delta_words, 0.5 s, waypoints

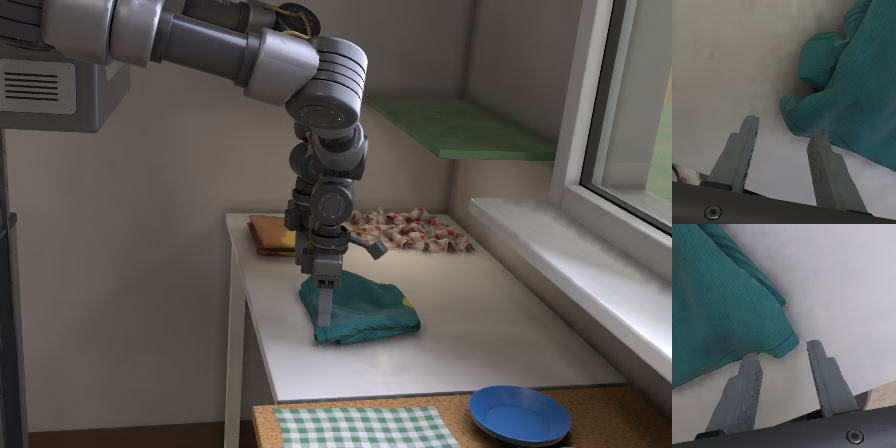R 26 585 1227, 1 100 1, -2 1 -100, 37. L -15 585 1450, 1 100 -1, 44 -1 -90, 40. Base. Camera 1386, 3 32 95, 100 -8 0

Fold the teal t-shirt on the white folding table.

R left 2 down 14 away 4 tipnear 1 ccw 13 L right 4 down 14 near 4 cw 13 tipleft 1
